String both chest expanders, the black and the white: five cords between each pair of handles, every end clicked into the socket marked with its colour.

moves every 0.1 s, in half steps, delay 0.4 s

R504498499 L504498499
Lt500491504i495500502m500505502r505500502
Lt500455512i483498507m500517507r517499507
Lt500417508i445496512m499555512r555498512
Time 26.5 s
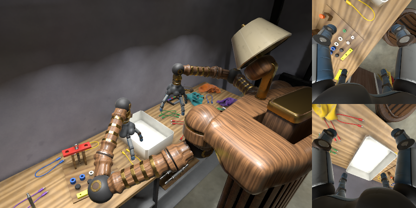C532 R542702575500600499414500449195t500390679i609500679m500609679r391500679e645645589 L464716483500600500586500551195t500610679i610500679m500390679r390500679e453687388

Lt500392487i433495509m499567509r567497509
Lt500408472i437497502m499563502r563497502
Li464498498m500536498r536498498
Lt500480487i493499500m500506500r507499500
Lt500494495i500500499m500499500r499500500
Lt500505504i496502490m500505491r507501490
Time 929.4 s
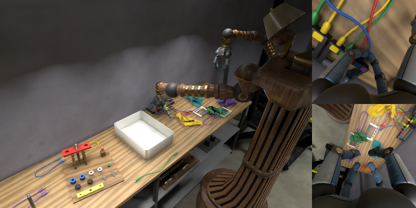C532 R644664673500600500459500591044t500468678i531500679m500531678r468500679e742610706 L521781665503600500570498429163t500648655i504509674m500466632r484514680e537668572

L488508512
L487510508
L487510506
hold
hold
hold
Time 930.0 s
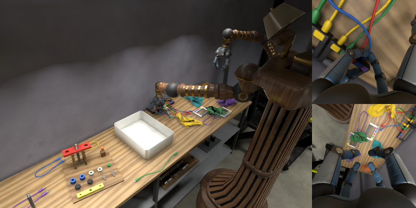C532 R644664673500600500459500591044t500468678i531500679m500531678r468500679e742610706 L520782666503600500570498429163t500648655i504510674m500466632r484515679e538669573

L487510506
L485510506
L485512508
hold
L485512508
L483512507
hold
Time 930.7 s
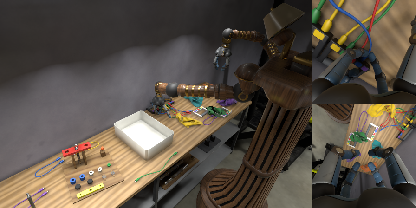C532 R645664673500600500459500591044t500468678i531500679m500531678r468500679e742610706 L520782667503600500570498429163t500648655i504511674m500466632r485517679e538669573

L485512506
hold
hold
L493508497506500501500e495498491
L500504486
L505502479506500499500
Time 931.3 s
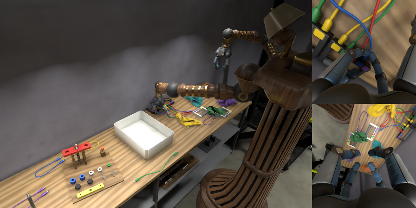C532 R645664673500600500459500591044t500468678i531500679m500531678r468500679e742610706 L519782667503600500570498429163t500648655i504513673m500466632r485518679e538669574

L507500479506500499500
L504500485i484496489r516493491
Li484500489r517498491
Li483502489r517500490
Li483501488r518500490
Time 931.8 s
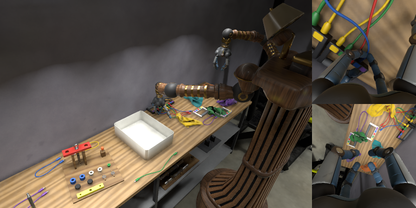C532 R644664674500600500459500591044t500468678i531500679m500531678r468500679e742610706 L521781665504600503570499429163t500648655i504502674m500466632r485507680e536668569

L501502496
Li498499497r498493499
Li508499501r492489501
Lr492487500
Li510501503r492487500
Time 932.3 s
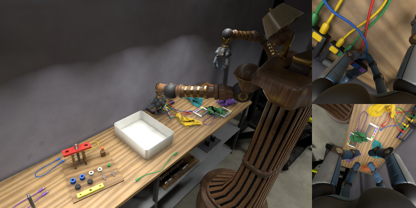C532 R644664673500600500459500591044t500468678i531500679m500531678r468500679e742610705 L521781663504600504570500429163t500648655i504500674m500466632r485505680e534667566

Li509501504r496494499
Li508502505r501504498
Li504502504r507513498
Li501501503r506511499
Li499499502r504505500
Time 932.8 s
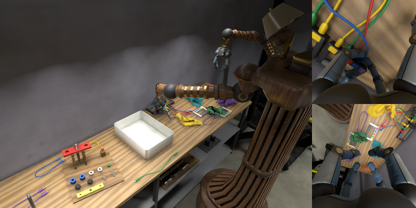C532 R644664673500600500459500591044t500468678i531500679m500531678r468500679e742610705 L521781663504600504570500429163t500648655i511500675m500466632r477490680e534667566

Li499497501r501499501
Li499495500
Li499494499
Li500493498
Li503494499
